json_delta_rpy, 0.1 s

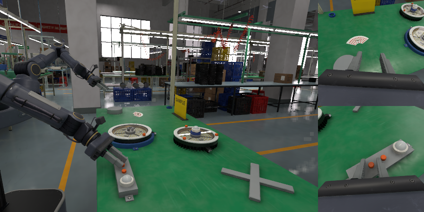R 706 -422 40, 80 -22 -56, -27 -96 0, 27. L 519 285 204, 80 -11 -59, -14 -99 -1, 45. Base. Camera 779 -1024 385, 9 97 -22, 100 -9 3

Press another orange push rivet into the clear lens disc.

{"right": {"grip": 0.00}}
